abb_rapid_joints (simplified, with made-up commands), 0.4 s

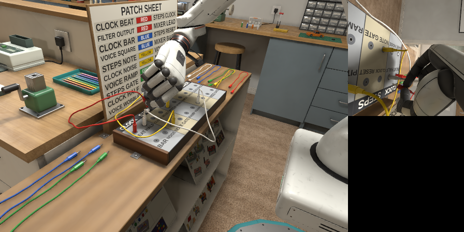R joints 14 27 106 -97 -92 12, 597 87 99, 52 51 -68, -71 70 -2, 0, tips 25 52 155, 26 77 157, 9 64 89, -15 61 79, -31 60 72. Torso joints 459. Base. Camera 234 579 421, 40 -76 -51, -87 -50 6
MoveAbsJ [14.1,26.7,106.1,-97.1,-92.0,12.1], v10, fine, tool0;
g_MoveTo 0.0;
Set_thumb [24.7,52.1,154.9];
Set_index [26.3,76.6,156.8];
Set_middle [9.2,64.2,88.8];
Set_ring [-14.5,61.2,79.3];
Set_little [-31.5,59.5,72.1];
Set_torso [459.1];
Set_base [0.0,0.0,0.0];

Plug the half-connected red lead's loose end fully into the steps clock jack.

MoveAbsJ [14.0,28.8,105.6,-97.7,-91.5,12.3], v50, fine, tool0;
g_MoveTo 0.3;
Set_thumb [25.6,56.2,153.5];
Set_index [27.0,72.6,154.6];
Set_middle [9.2,64.2,89.9];
Set_ring [-15.0,60.9,79.7];
Set_little [-30.8,59.5,72.7];
